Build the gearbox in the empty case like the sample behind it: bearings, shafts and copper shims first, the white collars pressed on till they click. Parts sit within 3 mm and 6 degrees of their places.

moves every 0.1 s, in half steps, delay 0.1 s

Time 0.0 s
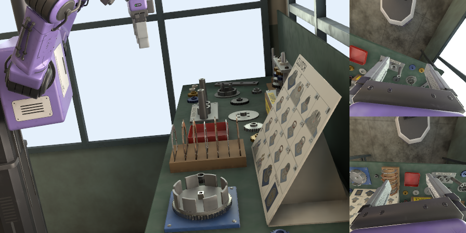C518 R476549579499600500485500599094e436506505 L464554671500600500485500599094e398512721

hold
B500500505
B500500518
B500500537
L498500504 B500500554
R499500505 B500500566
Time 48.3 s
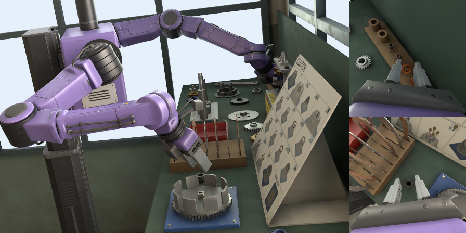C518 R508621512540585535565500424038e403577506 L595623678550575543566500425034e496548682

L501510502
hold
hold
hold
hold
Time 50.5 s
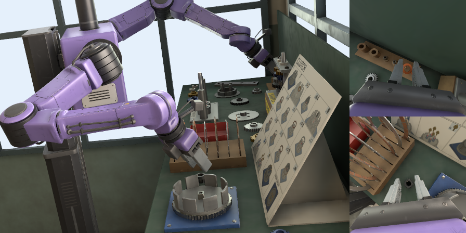C518 R508621512540585535565500424038e403577506 L592606674565575511517500401027e488530703

L463480485500550500500
L462484483498548501500
L460488484498548501500
L458490483498548501500
L458492483500550500500
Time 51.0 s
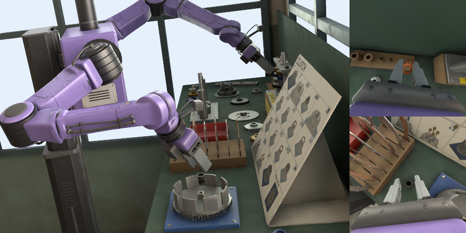C518 R508621512540585535565500424038e403577506 L585602671565575489483500402027e481528715

L456490484500550500500
L456492484500550500500
L456492484500550500500
L456492484500550500500
L454492485500550500500
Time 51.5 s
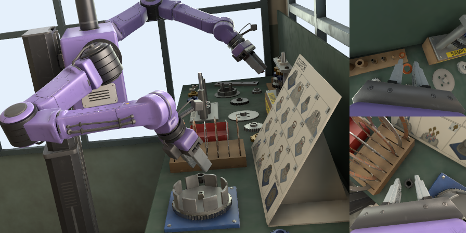C518 R508621512540585535565500424038e403577506 L576601668557575468450500413027e476533727

L454490485500550500500
L454490485500550500500
L454490485498550501500
L452492486498550501500
L453490488498550501500
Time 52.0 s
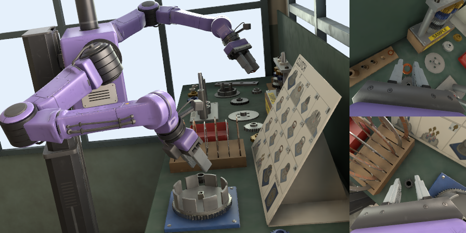C518 R508621512540585535565500424038e403577506 L566599665543575450424500435027e472540733

L452492486500550500500
L451490487500550500500
L451492487500550500500
L452492489500550500500
L452492489500550500500
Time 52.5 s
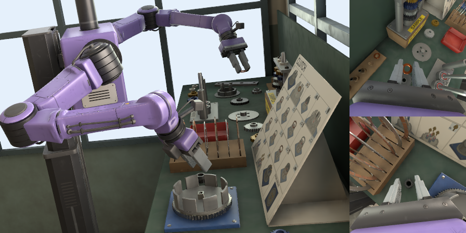C518 R508621512540585535565500424038e403577506 L557597662523575438406500465027e471544735

L452492489500550500500
L450490490500550500500
L451490492500550500500
L451490492500550500500
L451492492500550500500
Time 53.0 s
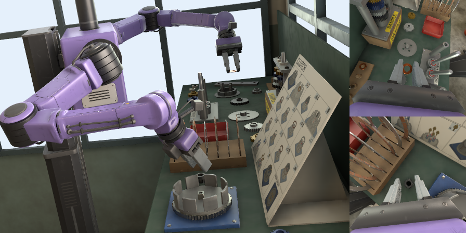C518 R508621512540585535565500424038e403577506 L547595660501575434400500499027e472545734

L452492494500550500500
L452492494500550500500
L452492494500550500500
L452492494500550500500
L453490495501548502500
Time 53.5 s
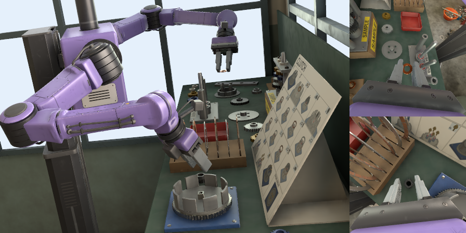C518 R508621512540585535565500424038e403577506 L537594659478575438406500533027e475544731

L451490496501548502500
L451492496501550502500
L452492498500550500500
L454492497500550500500
L454490497500548500500
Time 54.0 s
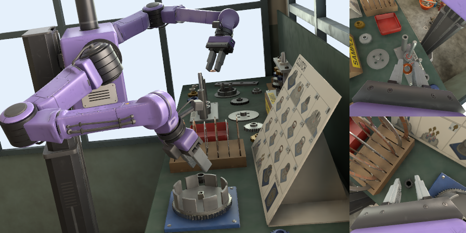C518 R508621512540585535565500424038e403577506 L527592658458575449423500563027e478541727

L454492497501548502500
L455492499501548502500
L461498500500544500500
L468506500500534500500
L477512500500522500500
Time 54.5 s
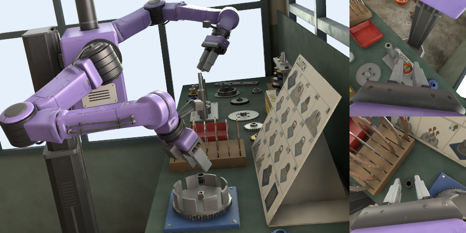C518 R508621512540585535565500424038e403577506 L518590658444575466448500585027e480537723

hold
hold
hold
hold
L497506499
L497512499
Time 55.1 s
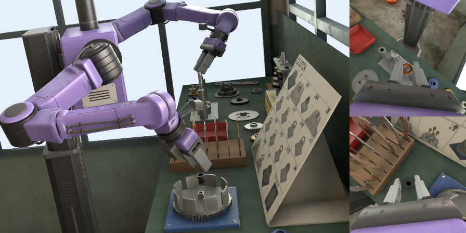C518 R508621512540585535565500424038e403577506 L515592658441575471456500590027e481537722

L496518500
L498522501
L498526501
L500534500
L500560500e510524497
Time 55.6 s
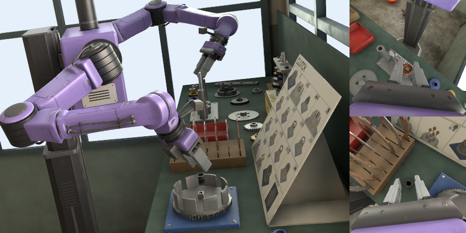C518 R508621512540585535565500424038e403577506 L515596658441575471456500590027e481539722

L500588500e513536495
L500612500e515546494
L500616500
L500590500
L500560500
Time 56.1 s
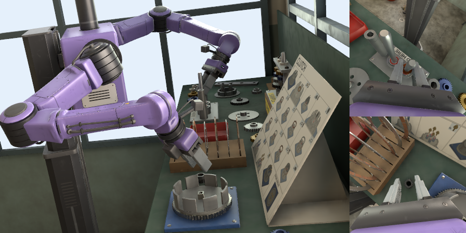C518 R508621512540585535565500424038e403577506 L515614658440575471456500590027e483546721

hold
L500510500
hold
hold
L500502500500500500510
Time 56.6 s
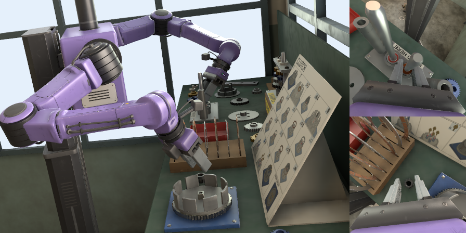C518 R508621512540585535565500424038e403577506 L515619658441575471456500590027e484549721

L500500500500500500507
hold
L499490498
L499460498500496500500
L501428497500488500500
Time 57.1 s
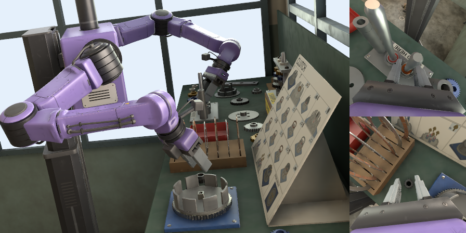C518 R508621512540585535565500424038e403577506 L515619658441575471456500590034e484549721

L502400496501474497500
L504390495501462497500
L504386495502454496500
L506386494502450499500
L509384492502450499500
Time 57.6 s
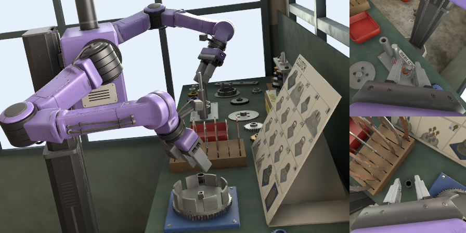C518 R508621512540585535565500424038e403577506 L516599657450577460438500579034e478542727

L519388489502450499500
L541402483503450498500
L565422473503450498500
L591452465503450498500
L606480458502450499500
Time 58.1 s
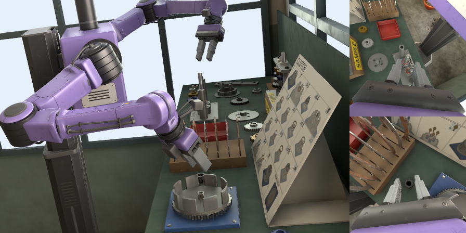C518 R508621512540585535565500424038e403577506 L523579654467578447415500552034e472536732

L614500458502448499500
L618512463503448498500
L620514471503448498500
L622516482503448498500
L624516497503448498500
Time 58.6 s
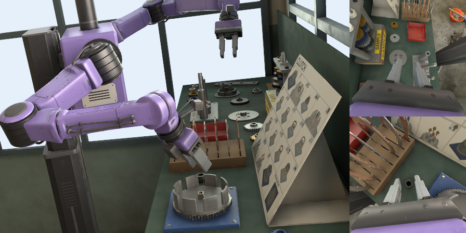C518 R508621512540585534565500424038e403577506 L546579646488580441402499519034e480536723

L623516511503448498500
L619518527503448498500
L616518538503450498500
L611518550504448500500
L609520559506448499500
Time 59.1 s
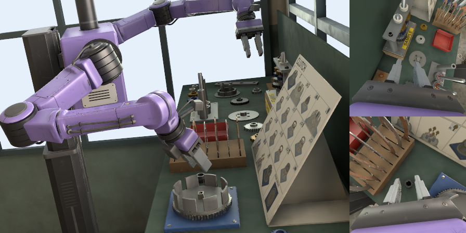C518 R508621512540585535565500424038e403577506 L570582649509581442401499484034e486538713

L604528562506448499500
L597542559504448500500
L581566550504450500500
L563588539504448500500
L540606528505450501500e502528503
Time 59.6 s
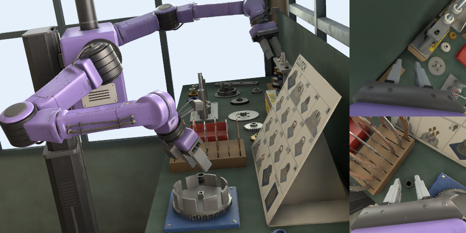C518 R508621512540585535565500424038e403577506 L589589660527583451413499450034e491543704

L522614517504448502500
L510616513504450502500
L505614509503452501500
L503600505503460501500
L501582502503470501500
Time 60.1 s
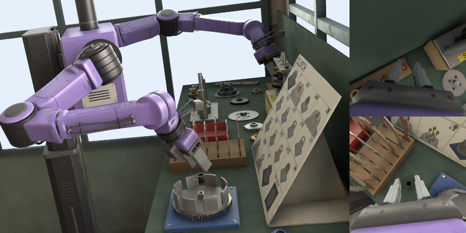C518 R508621512540585535565500424038e403577506 L593611663541584465435500424034e492549706

L500552500
hold
L500506500500498500500
L499500503
hold
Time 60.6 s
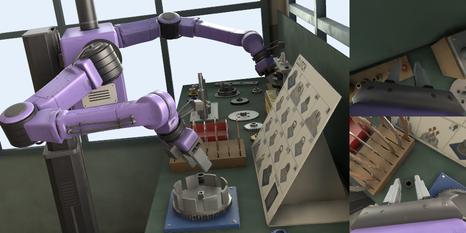C518 R508621512540585535565500424038e403577506 L593620663544585470444500417034e492552705

hold
L500500500
hold
L503502501
L506504503
L509510504
L509516504
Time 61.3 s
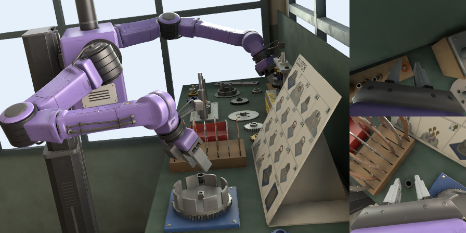C518 R508621512540585535565500424038e403577506 L594620664544585470444500417034e492552705

L506524503
L504524502
L501522502
L500518500
hold
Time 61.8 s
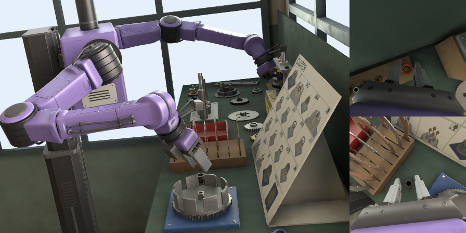C518 R508621512540585535565500424038e403577506 L595624664544585470444500417034e493555703

hold
hold
hold
L498500501500498500466
hold
hold
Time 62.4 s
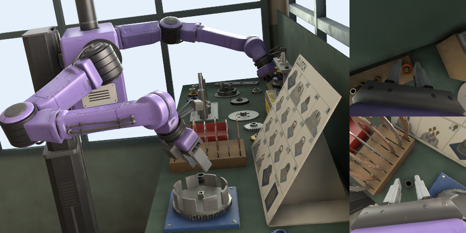C518 R508621512540585535565500424038e403577506 L595625664544585470444500417026e493556703

hold
L500480500
L499446498
L481414495500494500500
L450400486500488500500
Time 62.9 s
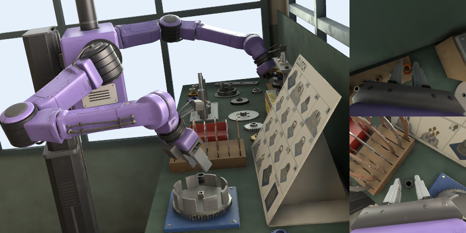C518 R508621512540585535565500424038e403577506 L595621664544585471445500417026e493554704

L416406480500480500500
L389424473500478500500
L374440472499476503500e438378541
L368450469499476503500
L366454470499474503500
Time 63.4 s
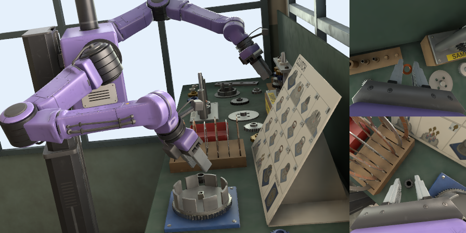C518 R508621512540585535565500424038e403577506 L577604660549584477456500410026e484533714

L365456468501474502500
L363454469501474502500
L365454468501476502500
L366454470501476502500
L366454470500476500500
